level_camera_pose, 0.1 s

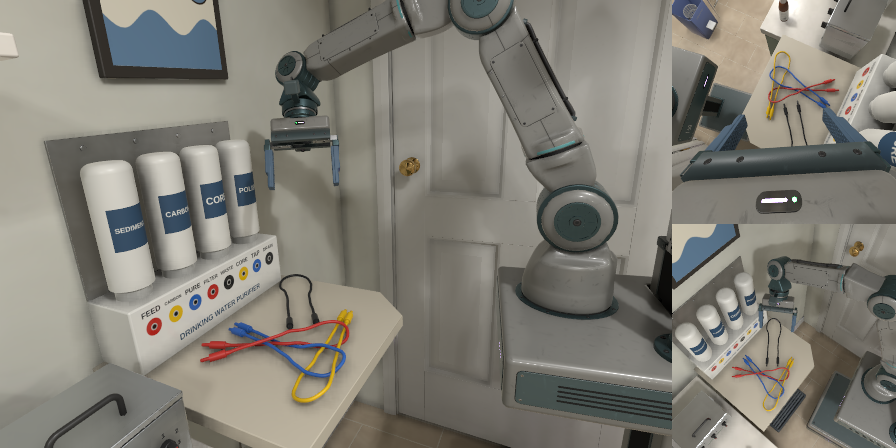R -70 144 755, 2 87 -50, -100 -1 -4, 110. Base. Camera 424, -2 29 96, 100 6 0
R483536439502587450400499496110 B500500500

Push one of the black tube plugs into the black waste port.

R483541439
